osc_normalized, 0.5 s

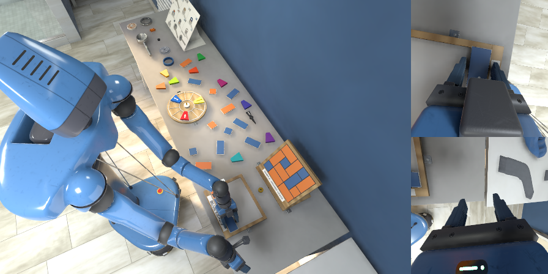R 634 -388 1008, 47 -15 -87, 57 -70 43, 59. L 599 -192 855, 26 -49 -83, -89 -47 0, 59. Base. Camera 514 -481 2178, -4 51 -86, 100 5 -2

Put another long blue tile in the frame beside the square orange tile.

[0.000, 0.000, 0.000, 0.000, 0.000, 0.000, -0.26, 0.020, 0.192, 0.268, 0.000, 0.001, 0.013, -0.26, 0.000, 0.000, 0.000]
